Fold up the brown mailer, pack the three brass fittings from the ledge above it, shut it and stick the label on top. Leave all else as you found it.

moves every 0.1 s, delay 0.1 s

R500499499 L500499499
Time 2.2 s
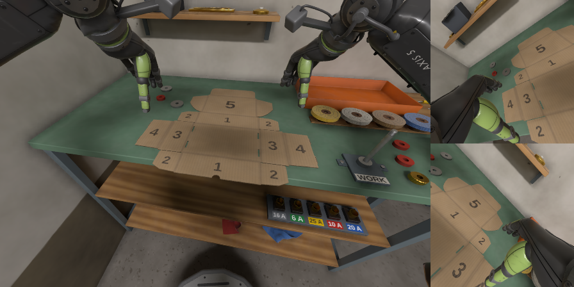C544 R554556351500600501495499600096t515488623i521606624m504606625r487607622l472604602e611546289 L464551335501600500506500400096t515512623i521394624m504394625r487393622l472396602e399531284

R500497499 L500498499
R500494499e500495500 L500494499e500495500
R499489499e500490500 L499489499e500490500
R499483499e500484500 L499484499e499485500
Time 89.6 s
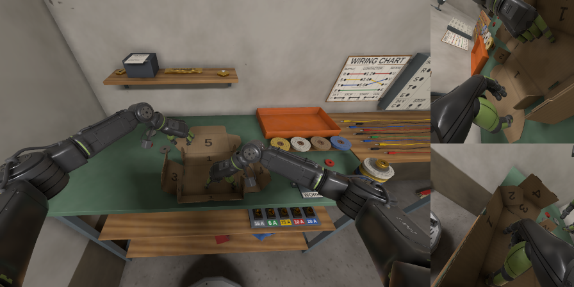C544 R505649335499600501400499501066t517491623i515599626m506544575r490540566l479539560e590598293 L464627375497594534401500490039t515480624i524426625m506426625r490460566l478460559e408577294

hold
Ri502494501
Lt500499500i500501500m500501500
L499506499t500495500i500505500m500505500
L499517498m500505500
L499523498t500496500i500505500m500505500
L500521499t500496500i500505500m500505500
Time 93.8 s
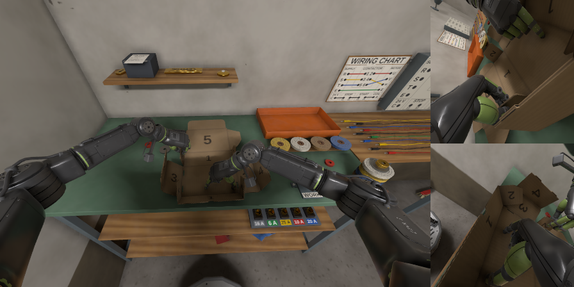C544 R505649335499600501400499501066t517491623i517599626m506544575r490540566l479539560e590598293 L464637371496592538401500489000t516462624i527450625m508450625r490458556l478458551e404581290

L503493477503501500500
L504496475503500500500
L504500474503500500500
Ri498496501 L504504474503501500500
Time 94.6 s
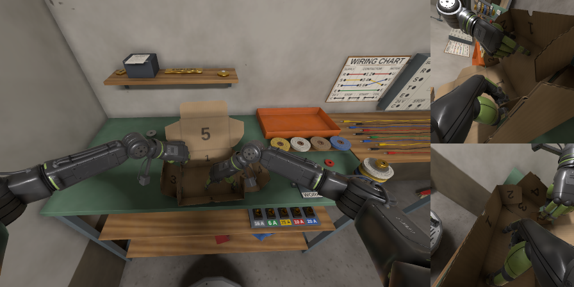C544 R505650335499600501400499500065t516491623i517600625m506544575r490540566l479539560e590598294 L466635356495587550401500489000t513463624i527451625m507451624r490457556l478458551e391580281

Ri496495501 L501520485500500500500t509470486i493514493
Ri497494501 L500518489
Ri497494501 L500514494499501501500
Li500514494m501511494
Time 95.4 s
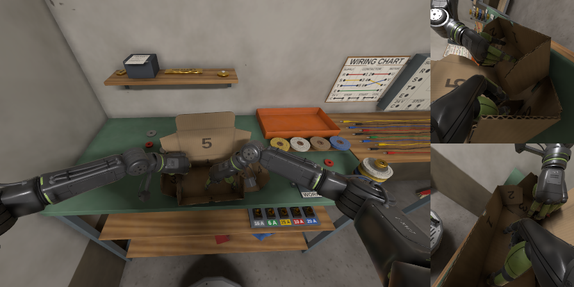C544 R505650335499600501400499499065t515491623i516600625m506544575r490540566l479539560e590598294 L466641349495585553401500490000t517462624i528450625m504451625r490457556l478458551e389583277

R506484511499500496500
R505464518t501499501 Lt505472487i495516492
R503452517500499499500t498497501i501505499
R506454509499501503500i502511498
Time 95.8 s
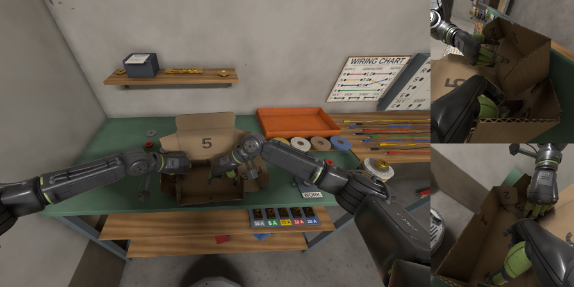C544 R507643338502600500400502499062t518492623i513593626m506544575r490540566l479539560e589594296 L467641349495585552400500490000t516462624i525449626m504451625r490457556l478458551e389583276

R511460500498505508500t498497500i502511498 Lt503472487i492517492
R515472492498508512500
R516483487498509514500
R515491483497510515500e532506473 Li496516492
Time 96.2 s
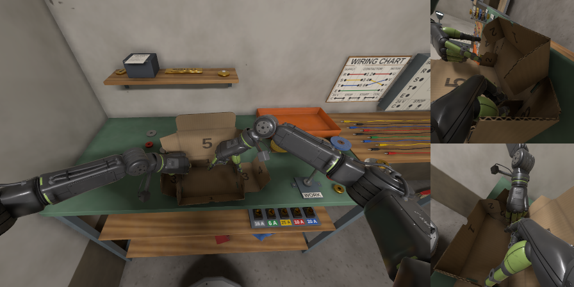C544 R511626339491600498400491505071t516488623i515604624m506544575r490540566l479539560e596590294 L467641348495585552401500490000t516462624i523449626m504451625r490457556l478458551e389583276

R514494482496510515500
R513495482497510514500
R513496481497510514500
R513497481497510514500 Lt503472487i493517491
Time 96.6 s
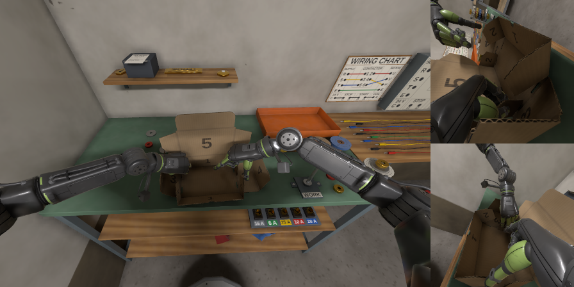C544 R516623332469595497407471520071t515488623i515604624m506544575r490540566l479539560e609593282 L466641349495585552401500490000t516462624i525450625m504451625r490457556l478458551e389583276

R514497481497510514500
R512497483497508513500
R508498487498507510500
R504499493498504506500
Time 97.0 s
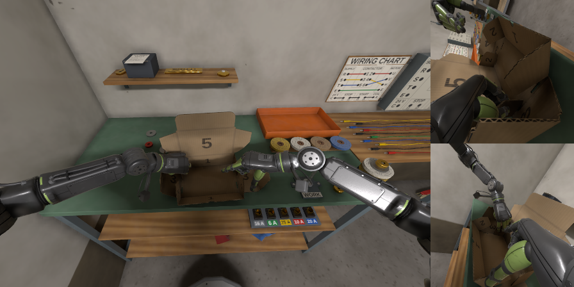C544 R521621324450587499418454534071t515488623i515604624m506544575r490540566l479539560e619594267 L466641349495585552401500490000t516462624i525450625m504451625r490457556l478458551e389583276

R501499497
R500500499500500500500
Lt502472487i493518491
hold
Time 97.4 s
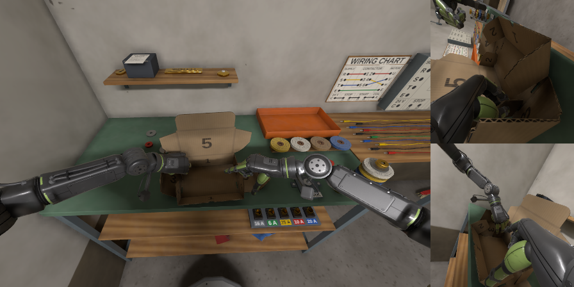C544 R522621323446584500422450538071t515488623i515604624m506544575r490540566l479539560e621594263 L466641349495585552401500490000t516462624i525450625m504451625r490457556l478458551e389583276

Rt505502501i501504498m500500501
Rt534523502i503515494m500499515r500499505l500499501
Rt557554489i506526487m498529545r499507532l499500516
Rt553581469i509532480m497582543r494547553l492522540
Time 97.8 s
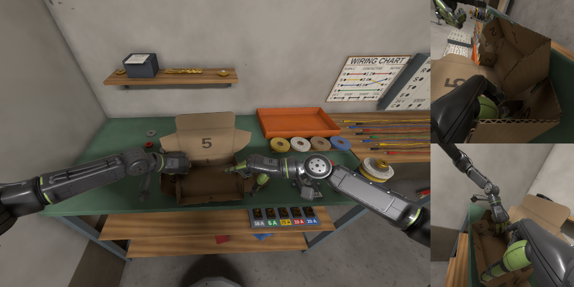C544 R522621323446584499422450538063t536499625i517611622m506542584r490539570l478539561e621594263 L466641349495585552401500490000t515462624i524449625m504451625r490457556l478458551e389583276

Rt516589454i509525481m499602514r494592534l483565536
Rt487566462m501577486r494592502l482580509
Rl487560487 Lt501472487i495518491
Rt485512494i501503496m500510491l496526483
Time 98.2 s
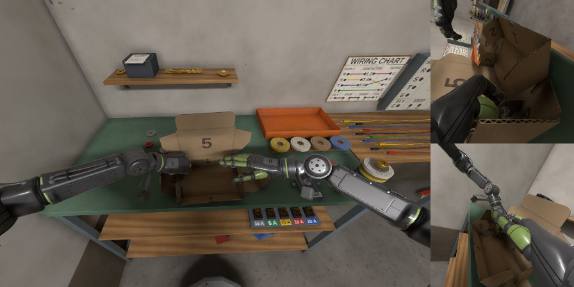C544 R522621323446584499422450538032t568595578i526640602m504644611r483631610l461608598e621594263 L466641349495585552401500490000t515462624i524449625m504451625r490457556l478458551e389583276

Rt491505498i500503496m500507494r499509492l500507493
R499505500m500505495r500506494l500503497
R495521501500499500500r500504496 Li496517492
R492535501500498500500t499501499m500502497
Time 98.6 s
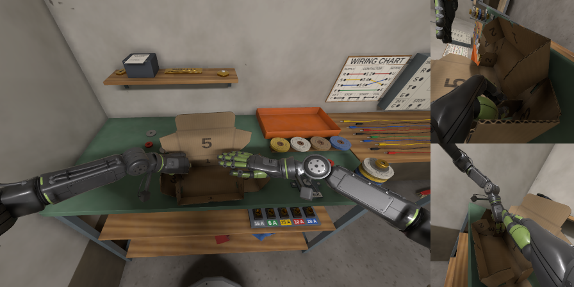C544 R522623323446584499422450538028t556603575i526640601m504653603r482644598l460623585e621594263 L466641349495585552401500490000t515462624i523449625m504451625r490457556l478458551e389583276

R491541501500498500500m500503497
R492539501 Lt501472487i493519490
R493529501500499500500e489514501
R496520502m500501498
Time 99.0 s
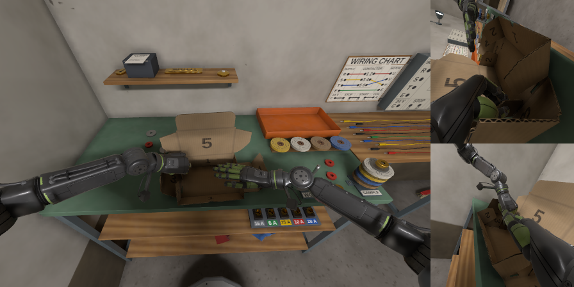C544 R518641324446584497421450536028t555604574i526640601m504654602r483645598l460623585e614605263 L466641349495585552401500490000t515462624i524450625m504451625r490457556l478458551e389583276

R498517506m500500499
R498516510m500499501 Li495518491m501511493
R498512514m500499501
R499509517 Lt500472487m500510495
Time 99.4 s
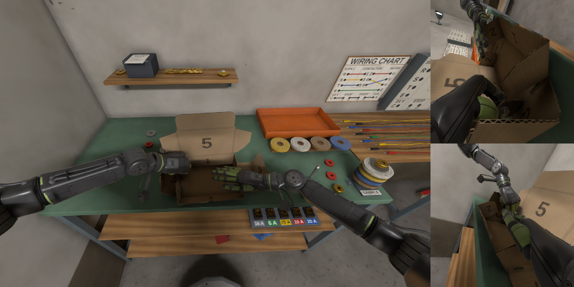C544 R517646328445584498421449535028t555604574i526640601m504654601r483645598l460623585e610608265 L466641349495585552401500490000t515462624i523449625m507450625r490457556l478458551e389583276

R498510518 Li496517491m498504498
R498511519 Lm498506497
R498511519 Lt502473487m500509495
R498510519t499500500
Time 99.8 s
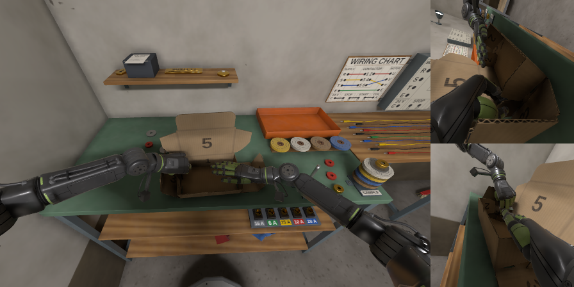C544 R516649337446584498421450535028t556604574i526640601m504653602r483645598l460623585e603611271 L466641349495585552401500490000t514461623i523449625m507450625r490457556l478458551e389583276

R498512517 Lm499508496
R499513513t501500501 L500504500499500500500m498507497
R500512508t502499501l501498502
R501513505
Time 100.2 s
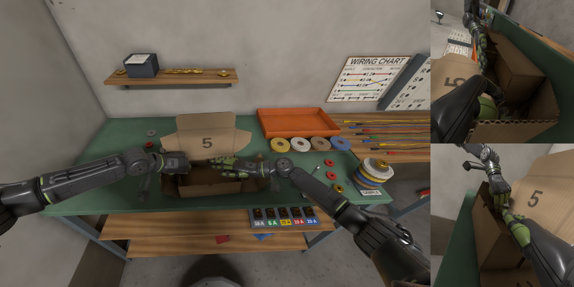C544 R515650344446584498421450535028t556604574i526640601m504653602r483645598l460623585e599612275 L466641349495585552401500489000t514461623i523449625m507449625r490457556l478458551e389583277

Rt498500501l500499501 L501504500t503473488m498509496
Rt498501501l499501498
hold
R501512500498499501500 Li496517492m499510495
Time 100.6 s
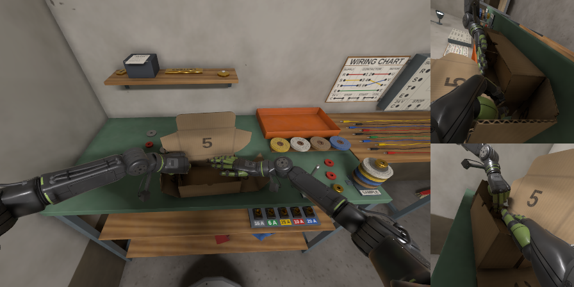C544 R515651345447585499421450535029t557603574i526640601m504653602r483645598l461623585e598612276 L466641350495585552401500489000t513462624i523450625m506450626r490457556l478458551e389583277

Rt497501500l499500499
R501512500l499499500
Rt497501500 Lt502481493i498511495m500507496
Rt497501501 L501502500t500495499i500503499m500502499
Rt497501501 L501501500t500501500i500498500m500498500
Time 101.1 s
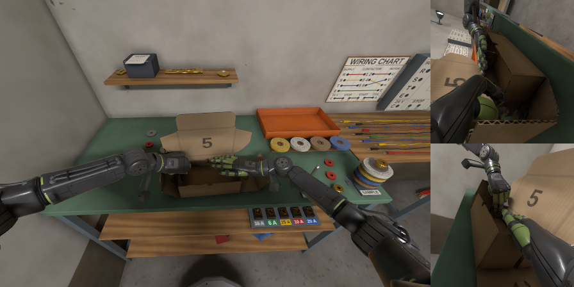C544 R515651345447585499420450534028t556604574i526640601m504653602r483645598l460622585e598612276 L466641350495585552401500489000t513462624i523450625m506450625r490457556l478458551e389583277

Rl499500500 L501500500t500503499i500496500m500496500
Rt498500501 L501497500t500506500i500492500m500491500r500500501l500500501
Rt497501500l500500501 L501492499t502519500i500479500m499482500r500501504l500501504
Rt499500500l500500501 L501486496t502515501i499485500m500482500r500503505l500501503
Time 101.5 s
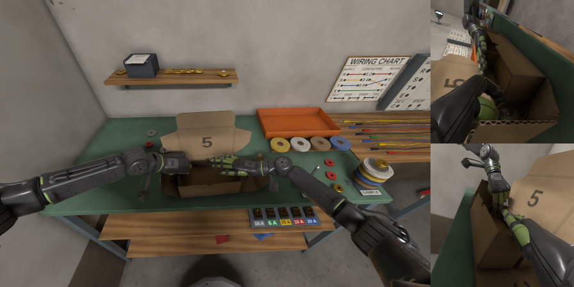C544 R515651345447585499420450534028t555604575i526640601m504653602r483645598l460622584e598612276 L466641349495585552401500490005t513466624i523446625m506445625r490457556l478458551e389583277

Rl500500502 L501479492t501508500i500488500m500488500r500502506l501502505
L500473490498499500500r500500504l501500503
Rl499500501 L497473493491499499500t500499500r500500504l500500503
Rl499498502 L494476496484499499500l500500502
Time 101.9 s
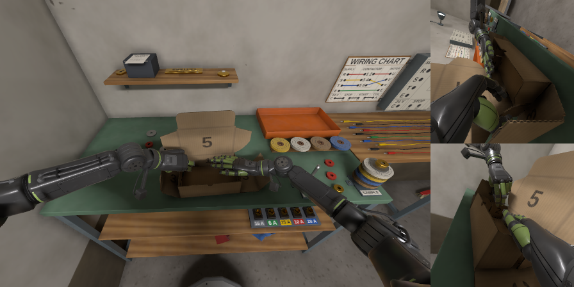C544 R515650345447585500420450534027t554604574i526640601m504653602r483645598l461623586e598612276 L467632346494586551401500489036t515479624i523429625m506428625r490460562l478460556e387580275

Rl499500499 L493476498481498498500r500500502
L494476498481498498500r500500502l501500501
L493477498481499498500l501500501
L491478497481499498500
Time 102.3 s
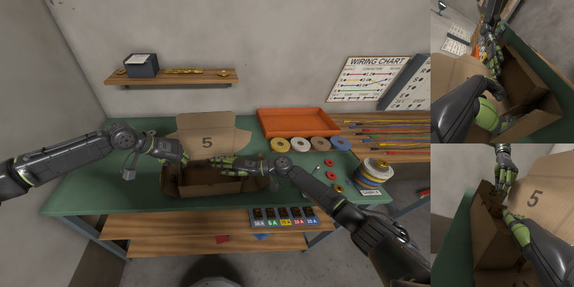C544 R515650345447585500420450534028t554604574i526641601m504653602r483645598l461621588e598612276 L464622343497596528401500487036t515479624i524428625m506428626r490460565l478460558e388573278

Rl498503496 L483479496482499496500l500501501
L473484495486499493500
Rl498503495 L458494494493499490500e481500477
L451505494499500488500
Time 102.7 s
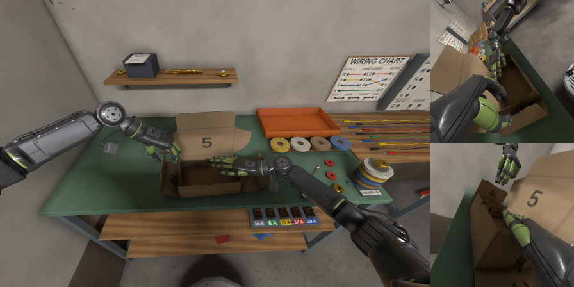C544 R515650345447585500420450534028t554604574i526641601m504653602r483645598l461622587e598612276 L454613339506600502401506486036t515479624i524428625m506428626r490460566l478461559e384571275

L453516494501500487500
Rl498502495 L463527495501500486500
Rt501500500l498502495 L481540498502500487500
Rl498502495 L496546500502500489500
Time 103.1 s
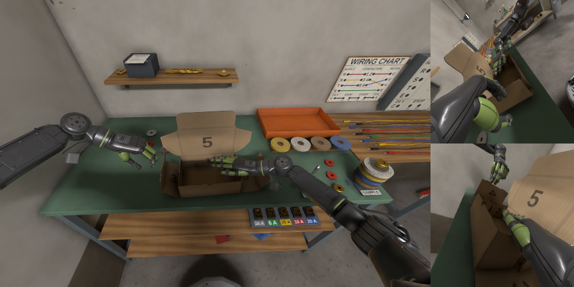C544 R516650345447585500420450534028t554604574i526641601m504653602r483645598l461622587e598612276 L438619337524597503404524486036t515479624i524428625m506428626r490460566l478461559e380575266

Rt501499500l497502495 L503537500501500492500e506519500
Rt500499500l497502494 L503524501501500495500e505511501
Rl497503493 L502510501
Rt502499501l497501495 L501503500500500500500
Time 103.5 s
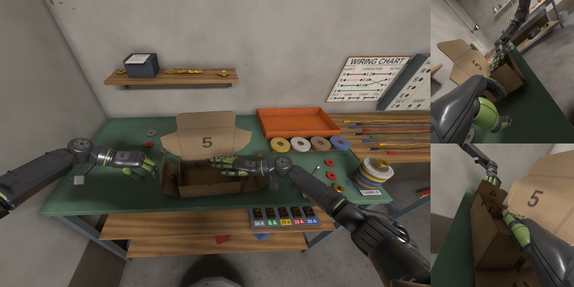C544 R516651345447585500420450534028t554604574i526641601m504653602r483645598l461623585e598612276 L437635337537593506408537487036t515479624i524428625m506428626r490460566l478461559e382584265

Rt504498501l497504492
Rl498502497
Rt499500500 L501499500500500500500
Rt498501500l498500501 L502499500
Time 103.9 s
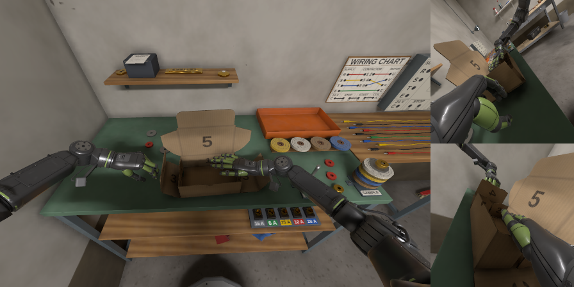C544 R516651345447585499420451534029t557603575i526641600m504653602r483645598l460625579e598612276 L437636337537593506408537487036t515479624i524428625m506428626r490460566l478461559e382584265

Rt497502500l498500501 L509501500500500498500
Rt494502500l498500502 L518502501501500495500
Rt495501500l498499502 L522499502501500491500
Rt497501500l498499502 L520494502501501489500
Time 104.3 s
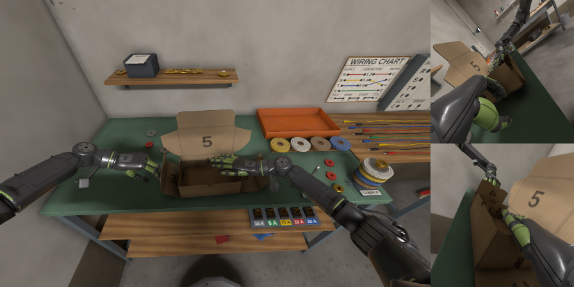C544 R516651345447585499420450534028t555604574i526641600m504653602r483645598l460626580e598612276 L441637337540591506410541487036t515479624i524428625m506428625r490460566l478461559e383586265

Rt499500500l498498502 L519492502502500487500
Rl498498503 L521492502502500486500
Rt499500500l498498503 L522495502501500487500
Rl498497503 L523496502501500488500e512522500
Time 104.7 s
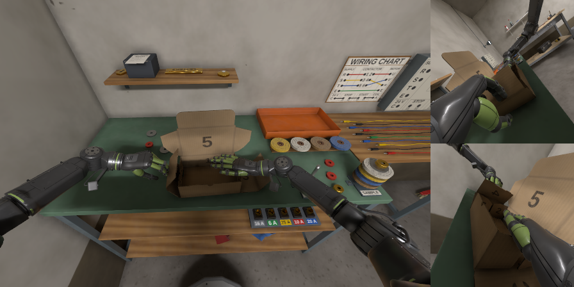C544 R516651345447585500420450534027t551605574i526641600m504653602r483645598l460625582e598612276 L450633338557582508419557489035t515479624i523429625m506428625r490460566l478461559e385591266

L523498503501500492500e513522500
Rl498498502 L523499503i500498500e511514503
Rl498498502 L522501503
Ri500503496 L520503502i500499500
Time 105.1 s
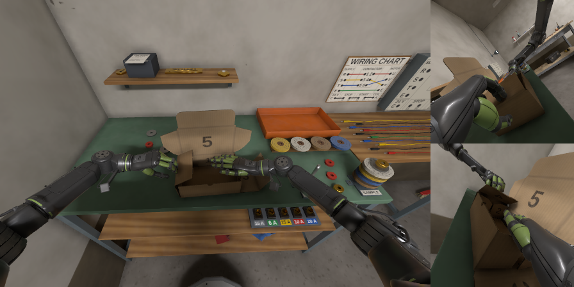C544 R516650345447585499420450534027t551605574i526641600m504653602r483645598l460623585e598612276 L461632339566574509426567490036t515479624i524428625m506429625r490460566l478461559e391599267

Rl499498502 L517505502500500500500i500501500
Rl499499501 L515505501i500501500
L510504501
Rl499500501 Lm501500500
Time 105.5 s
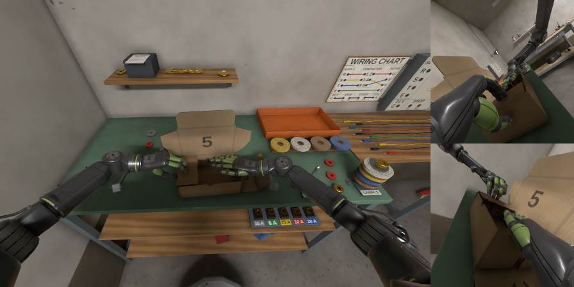C544 R515650345447585500420450534027t551605574i526641600m504653602r483645598l460622586e598612276 L467633340566574509427567490036t515479624i524428625m506428625r490460566l478461559e393601268

hold
hold
L502502500500500503500i500504500
Rl499500499 L502504501500500506500i500505500m499500500
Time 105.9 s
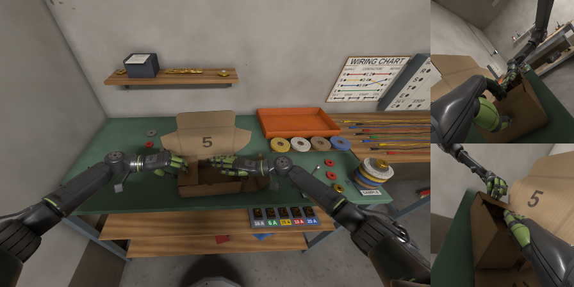C544 R516650345447585500420450534027t551605574i526641600m504653602r483645598l460622587e598612276 L467634340566574509426567490036t515479624i524428625m507428625r490460566l478461559e394602269

L502505501499500507500t501495499i500501499m499503499
Rl499501499 L502505501499500507500t501492499i500502499m499504499r500500498l501500499
L501507500499500506500t501492499m500504499r500500497l501499498
Rl499501499 L500508500499500505500i499503500
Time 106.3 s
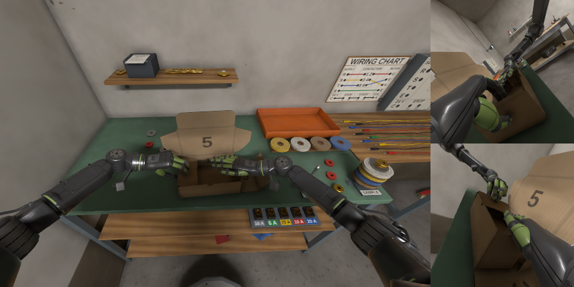C544 R516650345447585499420450534027t551605574i526641600m504653602r483645598l460622586e598612276 L468635340559580508421560489033t515477624i524429625m506429625r490460566l479461559e393599270

Rl499499501 L500510500499500504500t500497500l500500498
Rl498500499 L500512500500500504500m500503499r500499499l500500499
Rl498501498 L499513500500500504500t500498500i500504500m500504500
L498513500499500505500t500496499i500505499m500505499r500499499l500500499e500497503
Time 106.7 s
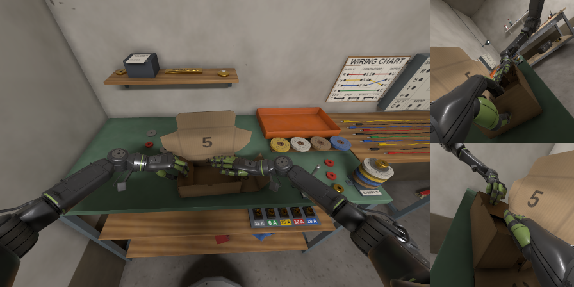C544 R515650345447585500420450534027t551605574i526641600m504653602r483645598l460622587e598612276 L467639340554584508417555489027t515473624i523431625m506430624r490460563l479461557e393599270

Rl499502496 L498514500498500507500t500495499i500505499m500505499r500500499
Rl499502496 L498516500498500510500t501493498i500504499m500505499r500501499
Rl499502496 L499517500497500512500t501493498i500504499r500501499l500499499
Rl499502495 L500518500495499514500t501492498i500505499m500505499r500501499
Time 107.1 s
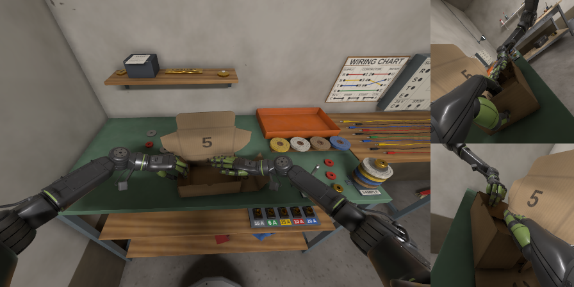C544 R516650346447585499420450534027t551605574i526641600m504653602r483645598l460622587e597612277 L466640341547588509413548490021t515469623i523433625m506433624r490458561l478461556e392596272

Rl499502495 L501518500494499515500t500493498i499505499l501499499
Rl499502495 L501518500494500515500t500492498i499506499m499506498r500501500l501500499
Rl499502494 L501518500494501514500t501491497i499506499m499507498
Rl499503493 L501518500495500514500t501490497i499507499l500500499
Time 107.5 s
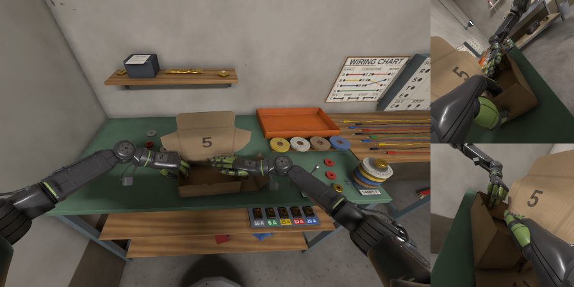C544 R516650346447585499420450534027t551605574i526641600m504653602r483645598l460622586e597612278 L466640342529595508405530487017t516466622i523435624m507435624r490458557l479459554e392590276

Rl499501495 L501518500495500513500t501489497m500506499r500500502
Rl499502496 L501518499494500513500t501488496i499506498m500506498e508490513
L501518499494500512500t501486496i499506498m500506498l501499499e510492514
Rl498501499 L501517499494500510500t501485495i499507498m500507498r500500503
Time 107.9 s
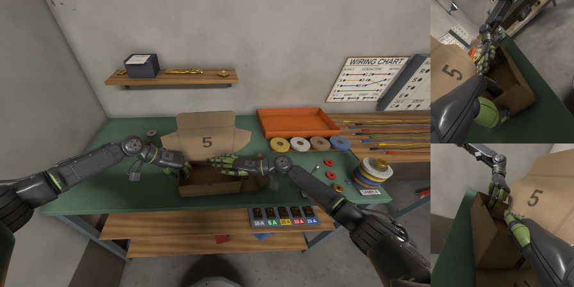C544 R516651346447585498420451534027t551605574i526641600m504653602r483645598l460624581e598612278 L467641342511599506402512486011t516465622i523439624m506439623r490458555l478460553e393585281

Rl498501500 L500517499495500507500t501484495
Lt501483494i500506499m499506499r500500502l500500499
Rl498500501 Lt501481493i500506498m499506498
Lt502480493i499507498r500500502
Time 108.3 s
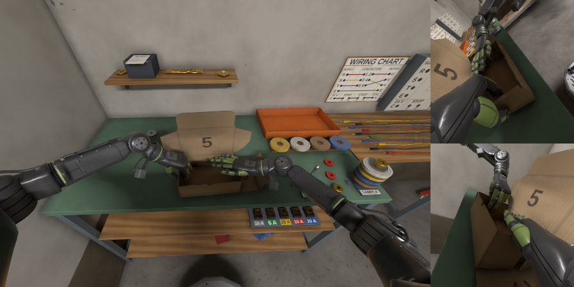C544 R516651346447585498420451534027t551605574i526641600m504653602r483645598l460625581e597612277 L467641342502600504401502486008t516465622i523442623m506441622r490457555l478459552e395582284

Rl498500501 Lt501481493i499506498
Lt501486495i499503499m500503499r500500502l500499499
Rl498499501 L500517499t500490497i500501500m500502500
Rl497500500 L500518499t500492497m500501500
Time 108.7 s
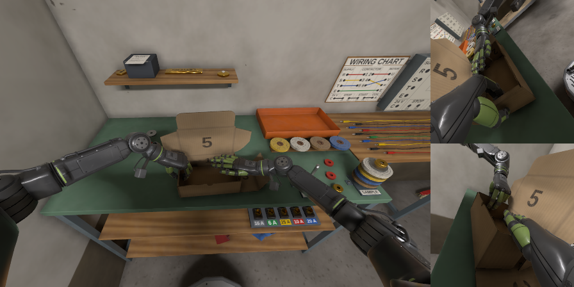C544 R516650346447585499420450534027t551605574i526641600m504653602r483645598l460625583e597612277 L467641341502600503401502486008t516465623i523442623m506442622r490457554l478459552e395582284

Rl497499501 L500520499t500493498i500499500m500500501r500500502
Lt500493498i500499500
Rl498498502 Lt500493499m500499501
Lt500493498
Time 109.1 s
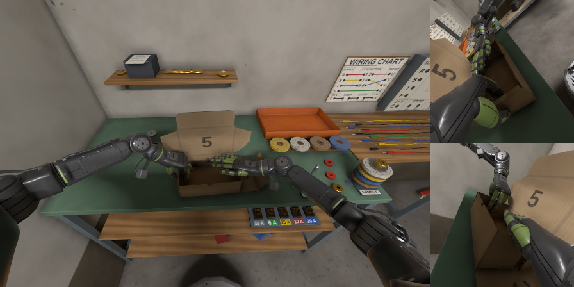C544 R515650346447585499420450534027t551605574i526641600m504653602r483645598l460624583e597612277 L467642342501600504401502486011t516467623i523441624m506441623r490457553l477458551e395582284

Lt500493499i500499501
hold
Rl499499502 Lt500493498
L498517498t500494498r499500502
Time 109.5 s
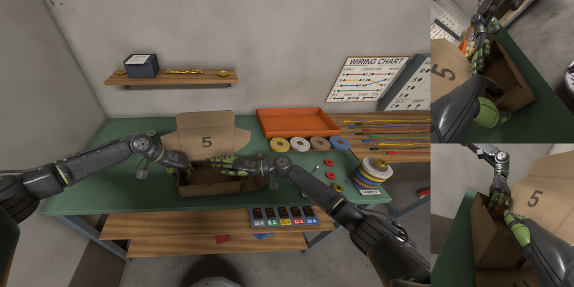C544 R515650346447585499420450534027t551605574i526641600m504653602r483645598l460623584e597612277 L467642342501600504401502486013t515468624i523440624m506440624r490457553l477458551e395583284

L497518498t500497499r500500502
Rl499497503 L497520498t500500501r500500501
Rl499496503 L496520498t500502500i500497500m500498500r500500501
Lt500502500i500496500m500496500
